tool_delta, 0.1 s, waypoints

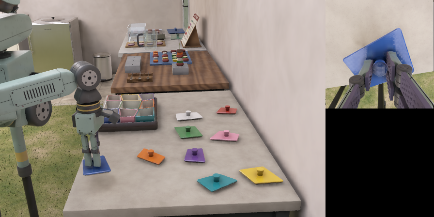R -215 497 946, 0 100 0, -16 0 -99, 20. Base. Camera 1409, -1 35 94, 100 4 0

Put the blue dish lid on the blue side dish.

R488375474501500499480 B500500500
